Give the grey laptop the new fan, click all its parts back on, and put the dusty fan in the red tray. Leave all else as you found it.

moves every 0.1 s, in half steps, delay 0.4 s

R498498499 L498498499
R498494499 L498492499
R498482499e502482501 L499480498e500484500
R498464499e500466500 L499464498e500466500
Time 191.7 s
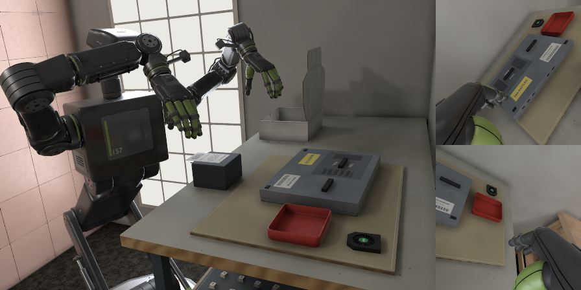C516 R474552472500600500563500422096t515488623i521606624m504606625r487607622l472604602e395518450 L532547557500600500436500577096t515512623i521394624m504394625r487393622l472396602e502536641

R499450498e501456502 L499452498e500456500
R499450498e501456502 L496450499e500456500
R498452499e501456502 L496450499e500456500
R498456499e502458501 L498454499e500458500
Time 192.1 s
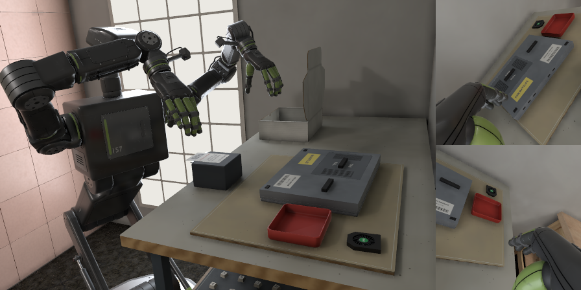C516 R474549472500600500563500422096t515488623i521606624m504606625r487607622l472604602e395516450 L532545558500600500436500577096t515512623i521394624m504394625r487393622l472396602e502534641

R496458499e500458500 L498456499e500460500
R496460499e500458500 L498458499e502462501
R498466499e501460498 L498464499e502466501
R498480499e503472497 L499478498e503478503
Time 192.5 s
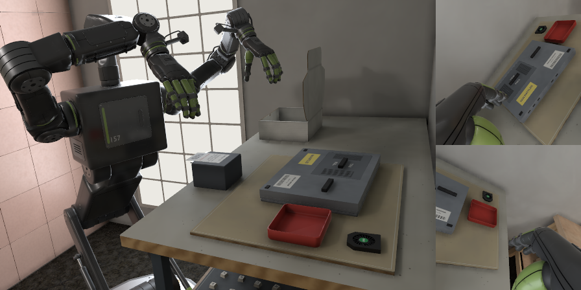C516 R474538472500600500563500422096t515488623i521606624m504606625r487607622l472604602e395507451 L532534557500600500436500577096t515512623i521394624m504394625r487393622l472396602e502524641

L497492497
hold
hold
hold
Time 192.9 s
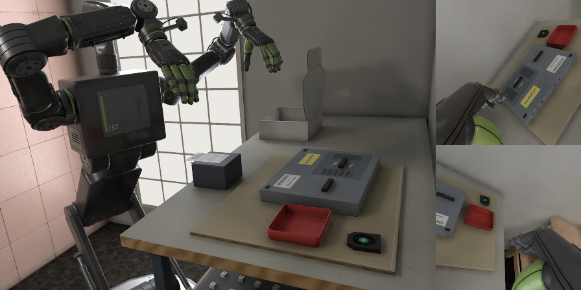C516 R474531472500600500563500422096t515488623i521606624m504606625r487607622l472604602e394498450 L532526558500600500436500577096t515512623i521394624m504394625r487393622l472396602e502515641

L498496501
B502499495
B509495482
B517490464
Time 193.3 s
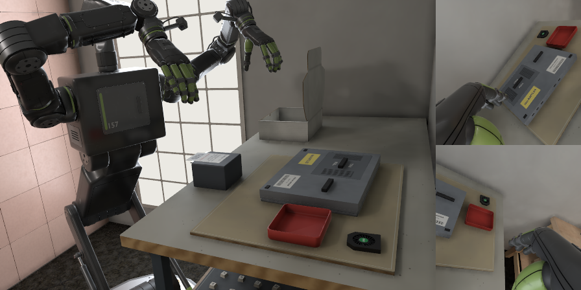C516 R474531472500600500563500422096t515488623i521606624m504606625r487607622l472604602e395496450 L532526557500600500436500577096t515512623i521394624m504394625r487393622l472396602e502514641

B524486449
B528483440
B528483441
B524485448
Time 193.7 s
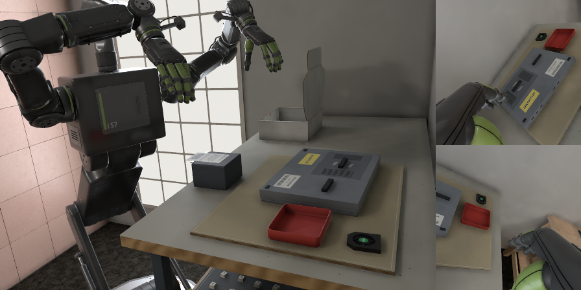C516 R471530469500600499560499420096t515488623i521606624m504606625r487607622l472604602e393496449 L532526552500600500439500579096t515512623i521394624m504394625r487393622l472396602e504514637

B517489463
B509495481
hold
hold
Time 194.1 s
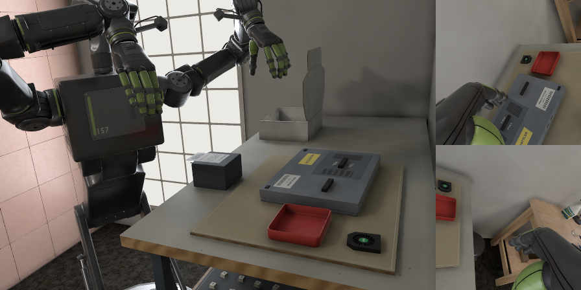C516 R457531443500600500545500411096t515488623i521606624m504606625r487607622l472604602e376496439 L531526514500600501453499589096t515512623i521394624m504394625r487393622l472396602e518514607

hold
hold
hold
hold
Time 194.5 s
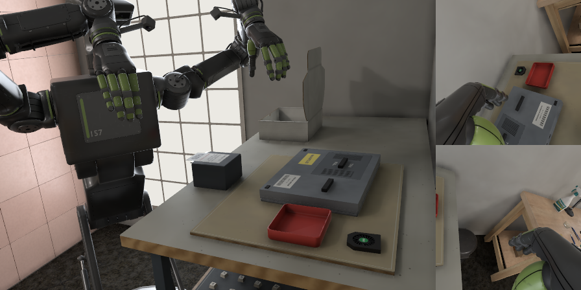C516 R451530438500600500541500409096t515488623i521606624m504606625r487607622l472604602e369496436 L529526505500600500458500591096t515512623i521394624m504394625r487393622l472396602e522515594

hold
hold
hold
Lm500503500
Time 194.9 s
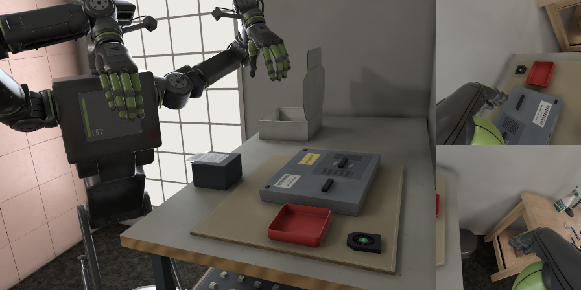C516 R452531438500600500541500409096t515488623i521606624m504606625r487607622l472604602e369496437 L530526505500600500458500591096t515512623i521394624m504394625r487393622l472396602e522514594

Li498500500m500520498r500513502l500503502
Li496500500m500547483r501546492l502524507
Li495500500m502556459r502561468l506556494
Lm502540454r502550450l507561465
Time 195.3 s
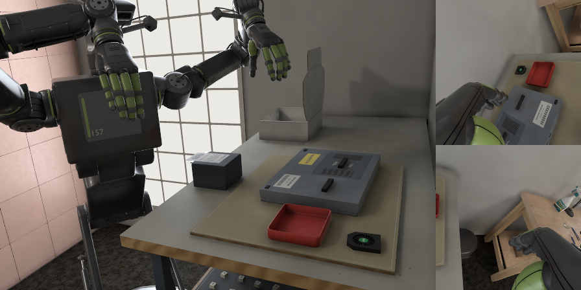C516 R452531438500600500541500409096t515488623i521606624m504606625r487607622l472604602e370496436 L530526505500600500458500591096t515512623i521394624m504394625r487393622l472396602e522514594

Li498500500m502516467r501521456l504539454
Lr501505475l502510464
Lm500500496l500500488
Lr501500496l501500497
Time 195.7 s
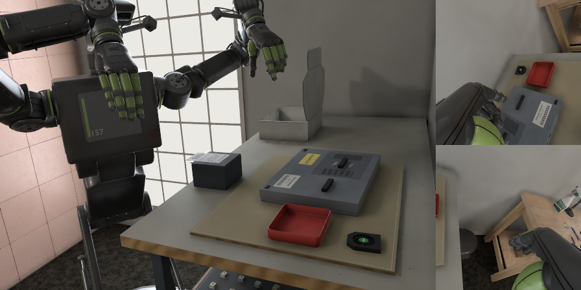C516 R452531438500600500541500409096t515488623i521606624m504606625r487607622l472604602e369496436 L529526505500600500458500591075t515512623i517395624m505449597r488449603l476438605e522514594

Rt509505502i500504498m500501500 Lm500500499l501500498
Rt540530500i501512494m500511498r500505499l500501499 Ll501500498
Rt559560485i504528483m500526493r498515494l497504497
Rt548584465i505536474m500535486r497524488l493512491 Ll500499499
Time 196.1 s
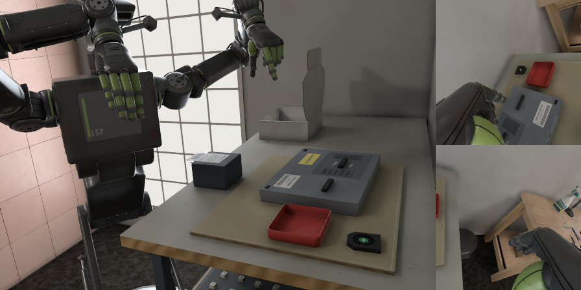C516 R452531438500600500541500409096t515488623i521606624m504606625r487607622l472604602e369496436 L530526505500600500458500591072t515512623i516395624m506456575r490460568l478462562e522514594

Rt507588452i505529476m500530483r496526484l489518485
Rt483561464i502513487m501518488l491516485
Ri501504495m501512489r498510492
Rr499508491
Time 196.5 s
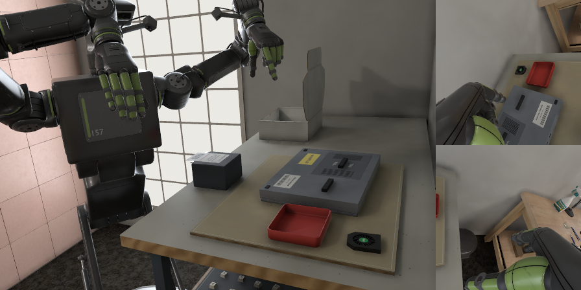C516 R452531438500600500541500409082t566527618i523622616m504625622r486617618l471604602e369496437 L530526505500600500458500591072t515512623i516395624m506456574r490460566l479462561e522514594

Rt494504498m500503496l499502497 Lt500498501i500502501
R505506505500496500500 L505508497500498500500t500488501i500511501
R518516516500488500500t498501500l500500499 L518520497500494500500
R534528528500480500500t501499500r500501500 L533536493500488500500t500487501i499513498
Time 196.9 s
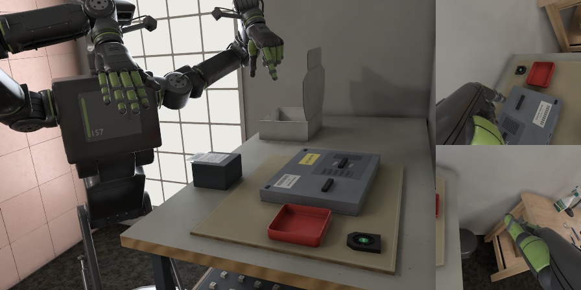C516 R452531438500600500541500409030t560601576i526640601m505651604r483639603l461621587e369496436 L530526505500600500458500591072t515512623i516395624m506456574r490460566l479461560e522514594

R545538538500474500500t501499500l500500499 L548550491500484500500i499513489
R556546545500470500500t499500500l500500499 L557562489500482500500t500496498i501515483
R562552551501466498500l499503496 L563570489500480500500t500494493i501511485
R566554554501464498500 L566574487501480498500t500490485i501510492
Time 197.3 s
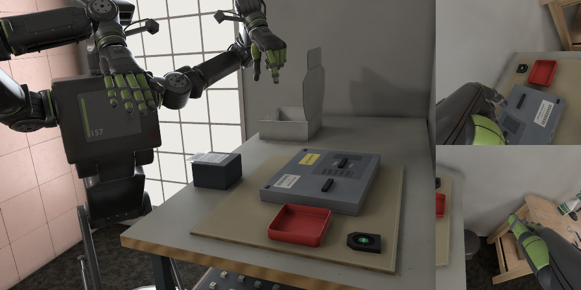C516 R455533440500600500546500411028t556604574i526641601m505653602r482644597l461620589e371497436 L532529505500600500455500589055t515501626i516405625m506456574r490460566l479461560e523516594

R568554555501462498500 L568574488499478498500t500490483i501510498
R568554555501462498500 L568572488499478498500t500490488i501510500
R566554554502462501500 L568572488500478500500t501490494i500505500
R566554554502464501500 L570574487500478500500t501489498i500503500
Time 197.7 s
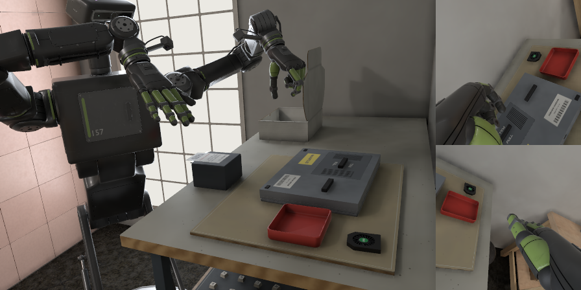C516 R468544450500600499566500425028t556604574i526641601m505653602r482645597l461619590e380502435 L546544503499600501443499582037t516492622i516423608m506456574r490460566l479461560e524520594

R568554555501464498500 L570574487499478498500t501496500
R568554555501464496500 L568572488499478498500t501494498i502510496m500500498r500500498l500500498
R566554554501464498500 L565570489500478500500t500499500i500501500m500500501r499500500l500500499
R566554554501462498500 L553566490500482500500t501497500m500500501
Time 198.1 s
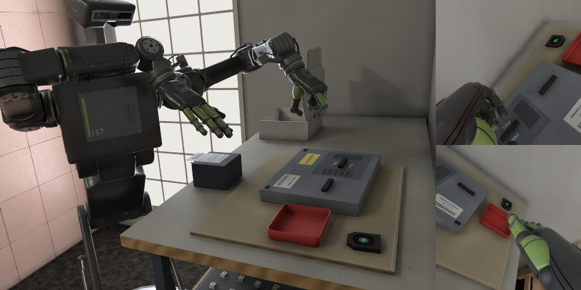C516 R483556461499600500584501446028t555604574i526641601m505653602r482645597l461620589e393509436 L561561500499600501430499572019t516479607i517433608m506456574r490460566l479461560e526521592

R566554554501462498500 L538560492499488498500t500496499i500502500m500500501r499500500
R561554550501466498500 L519546497499494498500t501499501i500498501r500500501l500500501
R555554547501470498500 L504532499r501500500
R540554534501478498500 L498516501t500501501
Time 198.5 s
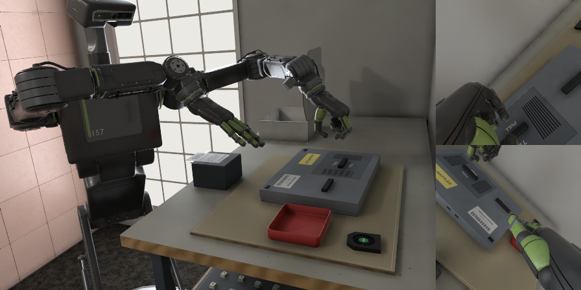C516 R498568473499600500596501471028t555604574i526641601m505653602r482645597l461620589e406518441 L577577498499600501420499560011t517473606i518437606m506457574r490460565l479461559e531528585

R522554519501486498500 L496504501
R509546507
R501532502e509534507
R498516501
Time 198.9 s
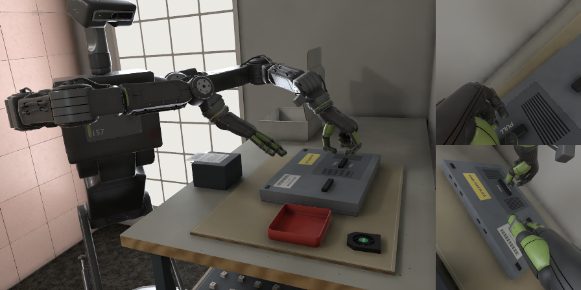C516 R512581483499600500600501496028t555604574i526641601m505653602r482645598l461620589e418529448 L581587497500600500418500557011t518472607i518435608m506457574r490460566l478461560e533531582

R496506501
hold
hold
hold
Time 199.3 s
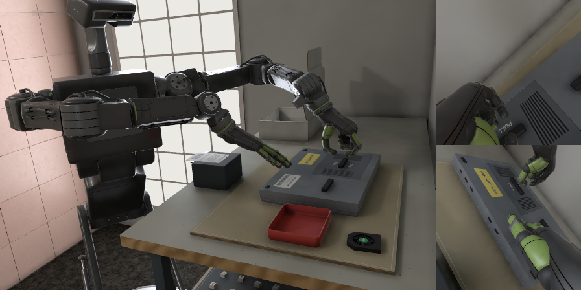C516 R514590485499600501600501500028t555604574i526641600m505653602r482645598l461620588e421536451 L581587497500600500418500557011t518471607i518434608m506457574r491460566l478461560e533531582

hold
hold
R496494501 L496494501
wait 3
R496510499 L500510500500498500500
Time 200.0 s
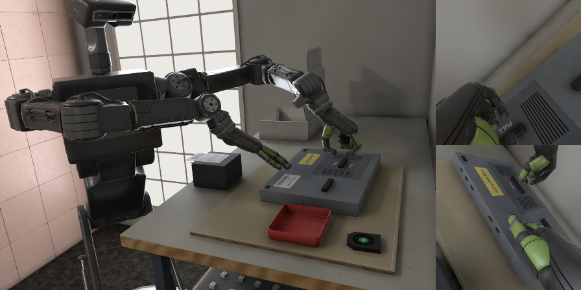C516 R514590485500600500600500500028t555604574i526641600m505653602r482645598l461621588e421537450 L581587497500600500418500557011t518471607i518434608m506457574r491460566l478461560e533531582

R497522497498498499500e501528502 L502520501e503506497
R499528496e503542505 L501524502500498500500
R499528496e503534505 L499522502
R499526498 L498522501
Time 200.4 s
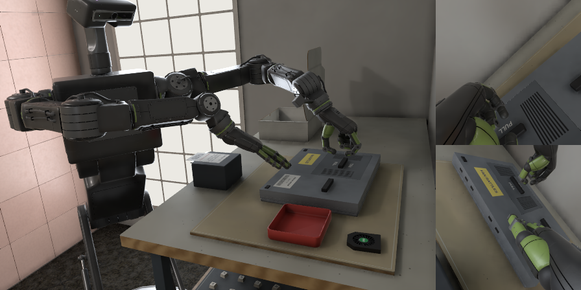C516 R514590485500600500600500500028t555604574i526641600m505653602r482645598l461621588e421537450 L581587497500600500418500557011t518471607i518434608m506457574r491460566l478461560e533531582

R496522499 L498518501
R496516501500500500500 L498514501
R496518499501500504500 L496514501t500495500i500505500
R496520499i501502497 L498508499
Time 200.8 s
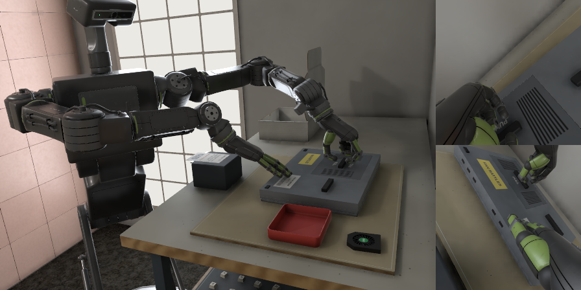C516 R514597484499600500600501501029t555604574i526641600m505653602r482645598l461621588e421543450 L581593497500600500417500555011t518471607i518434608m506457574r491460566l478461560e534532582

R496522499r500500499e506522510 Li500505500
R496520499500500508500i500501498 Li501505500
Ri500501498r500499501 Lt500499500i500501500
R498516499i501500498 Lt500499500
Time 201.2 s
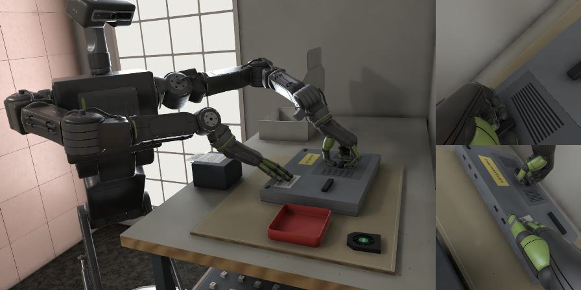C516 R514599483501600500600499501031t555604574i526643598m505656598r483645597l461621588e421545450 L581596497500600500417500555008t517469607i518436608m506457574r491460566l478461560e534534581

Ri501500498m500496506 Lt501497498i501506498l500500499
Ri501500498m500495506r500498503 Lt502485491i503517490m500500497r500500498l500500498
Ri501500497m500494508 Lt504476483i506525482r500500497l501500497
Ri501501496r500497503 Lt504473480i506527478m500500497
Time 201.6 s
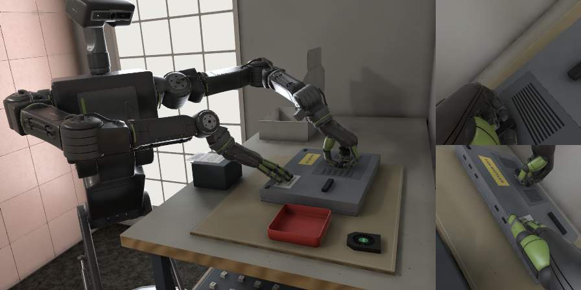C516 R514600483503600500600497501032t555604574i526644597m504657597r482646595l461621588e420548450 L581596497500600500417500555003t518466607i518439608m506457574r491460566l478461560e534534581

Ri501500497m500492509 Lt503472480i505528478m500500497r500500497l501499497
Rm500492509 L498496499m500500497r500500497
Ri500499502m500492510r500497504l500500499 L500494500t504473479i507529477m500500497l500500498
Ri499498504m501490511 L501490498m500500497r499500497l500500498
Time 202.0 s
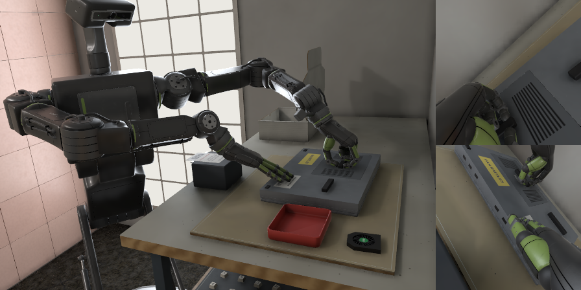C516 R514600484503600500600497501033t555604574i527645595m504658597r482646596l461621587e420548450 L581596497500600500417500555001t518465606i519440608m506457571r491460564l479461558e534534581

Ri499498505m501490512 L500486500
Ri500499502m501488513r501496504l500500499 L500482500i507529476m500500497r500499497l500499498
Ri500499502r501497503l499503496 L500478500t504472477i507531475m500500497l500499498
Ri500499501r501497503 L500474500
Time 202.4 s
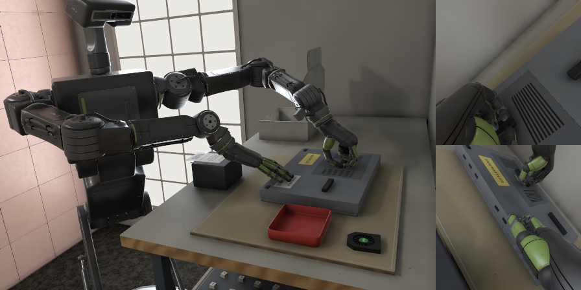C516 R515600484503600499600497501032t555604574i527645593m504658597r482646596l461621588e420548450 L581596497500600500417500555001t518464606i519440608m506457568r491460561l479460555e534534581

Rm501488513 L498488499m500499498r500499498l500499498
Rm501487514 L498490499
Rm501486514 L498488499
L498482499i507531474m500499500r499498499
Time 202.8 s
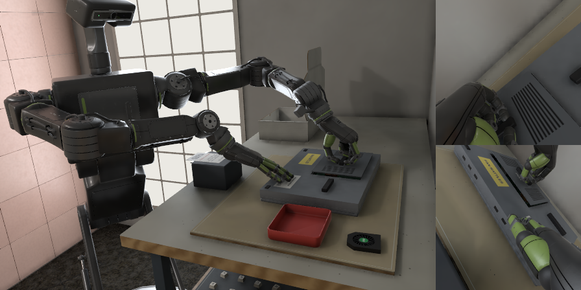C516 R515600484504600499600496501031t555604574i527644597m504656599r482645597l461619590e420548450 L581593497500600500417500555001t518463607i518439609m506457564r490459558l478459552e534533582

Ri499500501m501486514 L500478500
Rm501485515 L500472500
Rm501484515 L500468500
Ri500497503m501484516 L498468499
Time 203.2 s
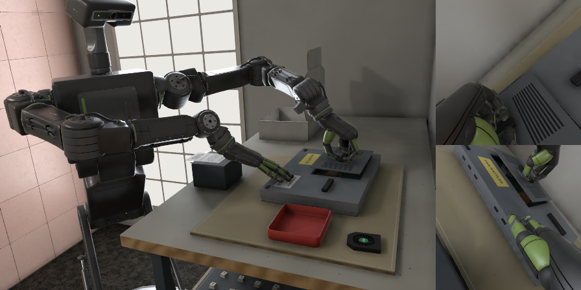C516 R515600484504600500600496501031t555604574i527643597m504656599r482645597l461620589e420548450 L581591497500600500417500555001t518463606i518439609m506456563r490458556l478458551e534533582

Ri500497503m501483516 L498470499
L498474499
Ri500501499m501483516 L501480498501500498500
Ri500501499m501483516
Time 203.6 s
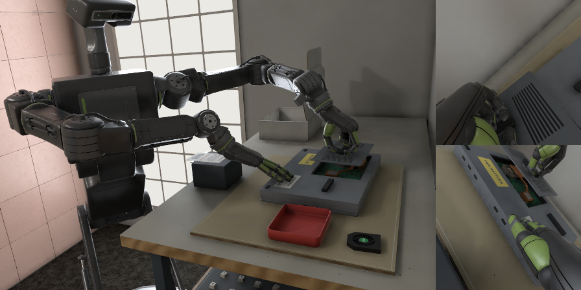C516 R515600484504600500600496501031t555604574i526644597m504655599r482644598l461620589e420548450 L581585497500600500417500555001t518463606i518439609m506455563r490457556l478458551e533532582

Ri500501498m501483517 L498496499
Ri500500499m501482517r500499502
Ri500499500
Ri500500501m501481518
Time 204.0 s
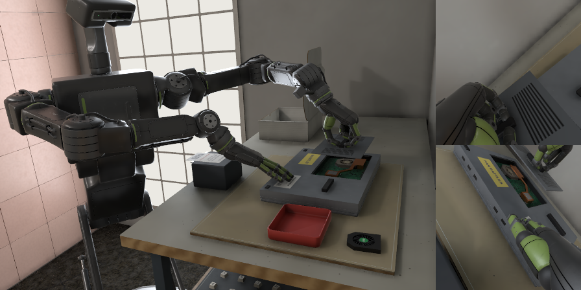C516 R515600484504600500600496501031t555604574i527643597m504655600r482644598l461620589e420548450 L581580497500600500417500555001t518463606i518439609m506455563r490457556l478458551e533532582

Rr500499501
Rm501480518 L501498498
Ri500500499 L501500498
Ri500499500
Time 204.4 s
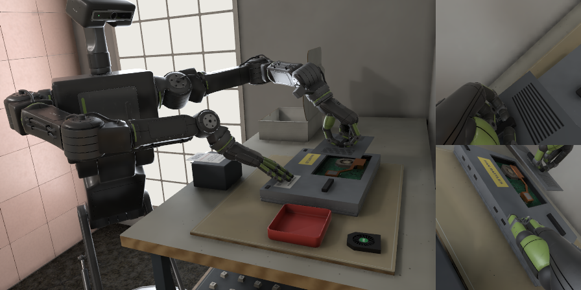C516 R515600484504600500600496501031t555604574i527643597m504655600r482644598l461620588e420548450 L581580497500600500417500555001t518463606i518439609m506455563r490457556l478458551e533532582

Rm501479518
Ri500501498r501500500
Rm501479518
L504496507
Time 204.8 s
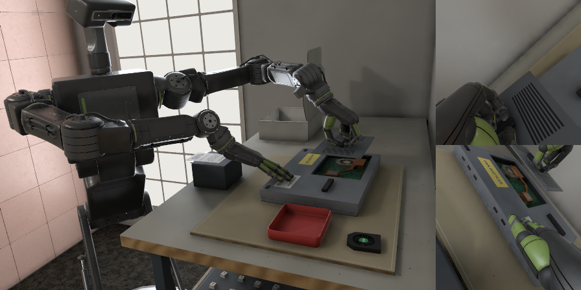C516 R515600484504600500600496501030t555604574i526643598m504655601r482644598l461621588e420548450 L582581497500600500417500555001t518463606i518439609m506455563r490457556l478458551e533532582

Ri501502497r500500499 L515496519
Ri501502496 L528498533
Ri501502496m501479519 L538500542
Ri501502495 L548498551
L553498556
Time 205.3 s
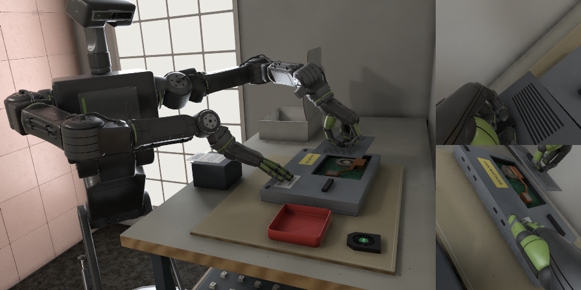C516 R515600484504600500600496501029t555604574i526642599m504654601r483644598l461621588e420548450 L583580498500600500417500555001t518463606i518439609m506455563r490457556l478458551e533532582

Ri500501496 L554498559
Ri499500500 L555498561
L555498561
Ri500500502m502478520 L555496561
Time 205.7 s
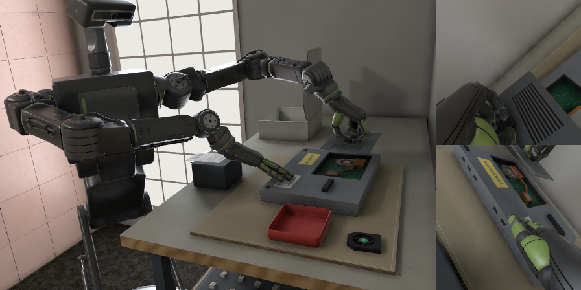C516 R515600484504600500600496501030t555604574i527643597m504654601r483644597l460621588e420548450 L592581508500600500417500556001t518463606i518439609m506455563r490457556l478458551e531527586

Ri500499502 L556498559
L556498559
Rm502477520l500502497 L556498559
L556498559
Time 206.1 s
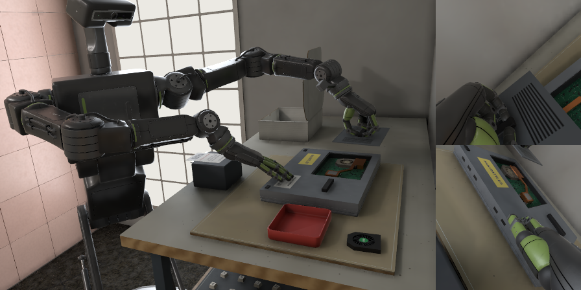C516 R515600484504600500600496501031t555604574i526644595m504655601r483644597l460621588e420548450 L604581522500600500417500556001t518463606i518439609m506455563r490457556l478458551e529525588

L551508554
Rm502477519 L546522550
L533538536
L519552522
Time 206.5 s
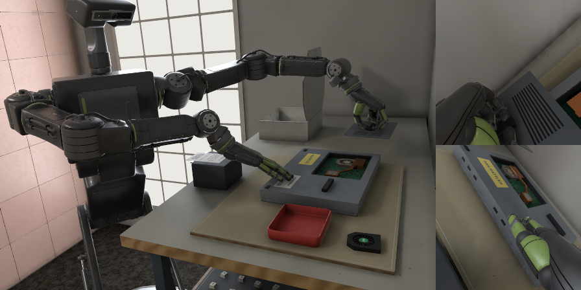C516 R515600484504600500600496501030t555604574i527643597m504654601r483644597l461621588e420548450 L616581535500600500417500556001t518463606i518439609m506455563r490457556l478458551e530528587

L506558508
Rm502477519 L499560502
L496554499
L496546499500498500500
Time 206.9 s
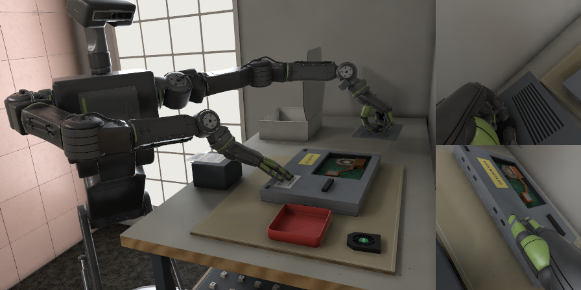C516 R515600484505600500600495501030t555604574i527643597m504654601r483644597l461621588e420548450 L625587545500600499417500556001t518463606i518439609m506455563r490457556l478458551e534534582

L498532499
L498520499t504473479i507530475
L498514499t502486492i503517490
L496512499t500501500i500501500
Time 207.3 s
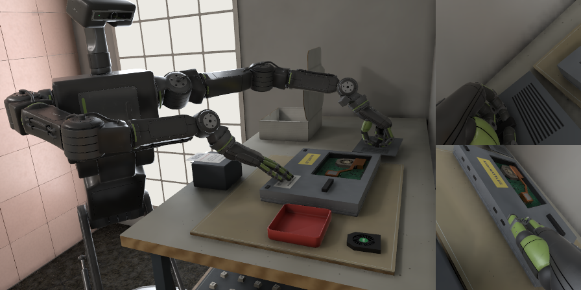C516 R515600484504600500600496501030t555604574i527643597m505654601r483644597l461621588e420548450 L625600545500600500417500556001t518463606i518439609m506455563r490457556l478458551e535537580

Rm502476519 L496508499t500502500i500497500
Lt500504500i500495500
L498492499t500509501i499491500m500501503r500502502l500501502
Rm502476520 L499478498i499492500m500500506r500501504l500501503
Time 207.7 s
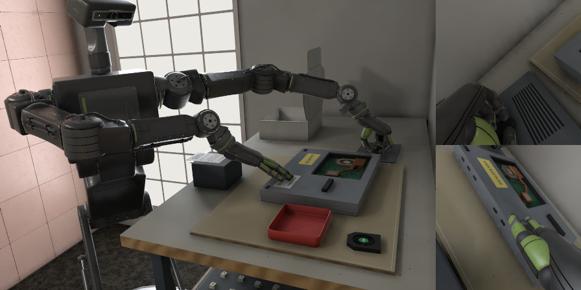C516 R515600484504600500600496501030t555604574i527643597m504654601r483644597l461621588e420548450 L625605545500600500417500555001t518464607i518440609m506455563r490457556l478458551e535539579

Rm502475520 L498464499t500505499i499496499m500500506r500502507l501502506
Rm502475521 L498460499t500501499i500501499m500500506r500501506l500500504
L498462499m500501505r500500504l500500502
Rm501475521 L498470499i500502500m500501504r500500502l500500502
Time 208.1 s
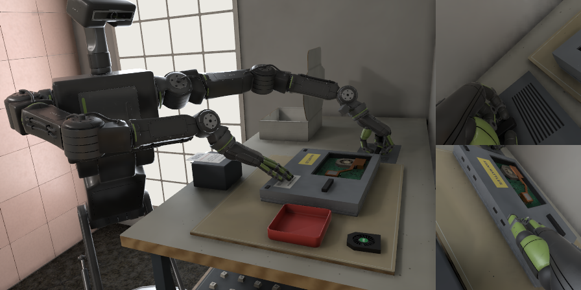C516 R515600484504600500600496501030t555604574i527643597m505654601r483644597l461621588e420548450 L625604546500600500417500555011t518470607i518433609m506455565r490458557l478459552e535539579

L498480499r500500502
hold
Lm500500501r500500502l501500501
Ll501500501
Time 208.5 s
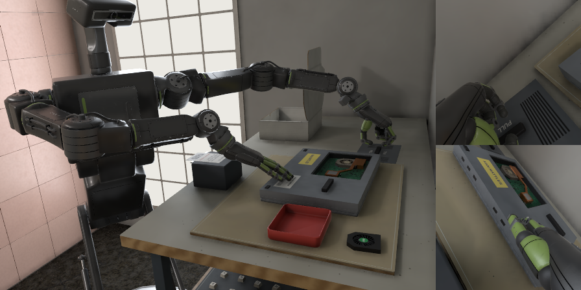C516 R515600484504600500600496501030t555604574i527643597m505654601r483644597l461621588e420548450 L625597546500600500417500555014t518473606i518432608m506456572r490459563l478460556e535537580

hold
Lr500501500l500501501
hold
L497498497
hold
L496498499
hold
Rl499500500
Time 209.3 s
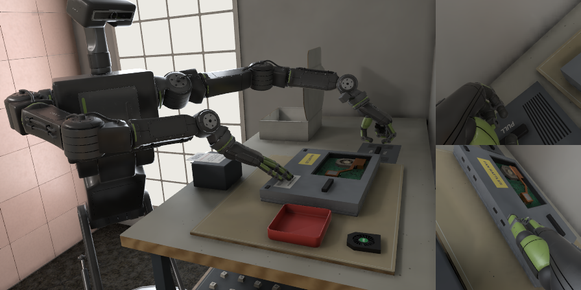C516 R515600484505600500600496501030t555604574i527643597m504654602r483644597l461621587e420548450 L625595546500600500417500555013t518473606i517433608m506456574r490460566l478461559e534536580

hold
Rl500500499 Lt500503505i499496507m500500505
Rl500502498 Lt500514514i498483515m499497522
Rm502474521l500500499 Lt501528517i501469516m499474543
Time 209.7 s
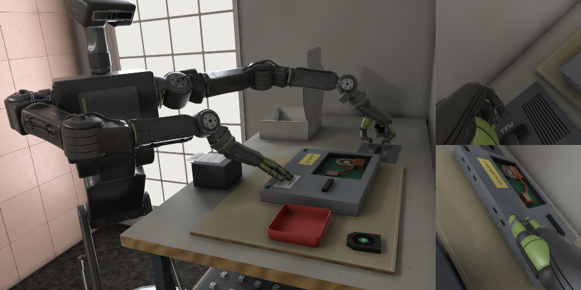C516 R515600484504600500600496501030t555604574i527643597m504654602r483644597l460621588e420548450 L625596545500600500417500555013t518473606i517433608m506456574r490460566l478461559e534536581

Rl500500499 Lt498533511i504468508m500450543
Rl500500499 Lt498525503i505481501m499442527
Rl500500499 Lt497513499i504493499m501464508
Rl499504495 Li504497500m501481501
hold
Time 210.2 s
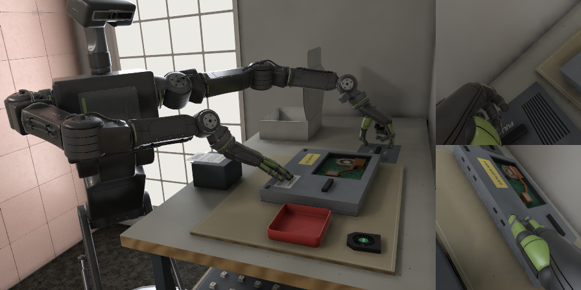C516 R515600484505600500600496501030t555604574i527643597m504654602r483644597l461621588e420548450 L625596545500600500417500555051t518493623i516408625m505445608r490460566l478461559e534536581

Lt500501500
L498492499
L498478499
L498460499
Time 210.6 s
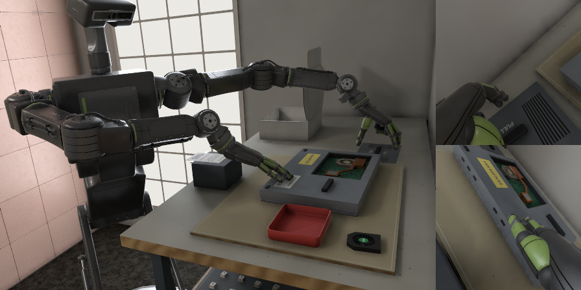C516 R515600484505600500600495501030t555604574i527643597m504654602r483644597l461619590e420548450 L625596545500600500417500555096t515512623i522395624m506398625r490460566l478461559e534536581

L497444497
L490440491t500490501i500511501m500508499
L474450474t500486501i500515501m500512499
L456464456t500485501i500514500m500511500
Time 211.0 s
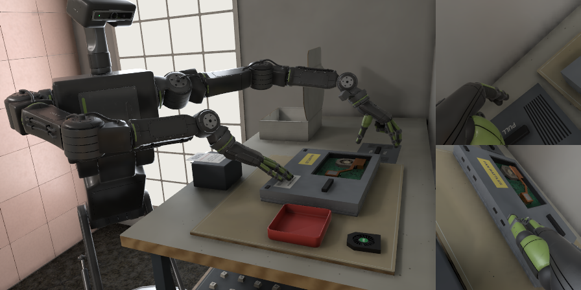C516 R515600484505600500600495501030t555604574i527643597m504654602r483644597l460621588e420548450 L625593545500600500417500555096t515513623i523394624m506394626r490460566l478461559e534535581

L440480441500498500500t500491501i500511500m500513501
L432494433t500492500i500512500m500513500
L428500430499498502500t500490499i500513500m500512500
Rm502475521 L427500427499496502500t500500498i500505500m500511500
